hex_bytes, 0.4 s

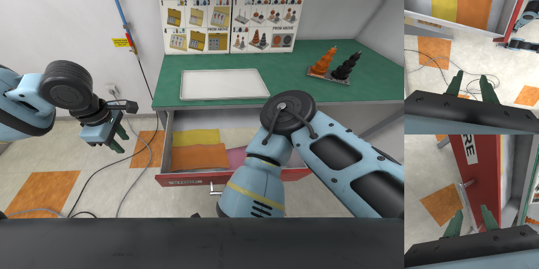R 86 483 92, 17 68 71, -2 -72 69, 42. L -253 364 226, 0 100 -1, 4 -1 -100, 39. Base. Head 0 54. Camera 1239, 0 81 58, 100 0 0

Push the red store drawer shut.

80C7AD82573A7F381D9EB7547E77EC800800800A58800800800800800
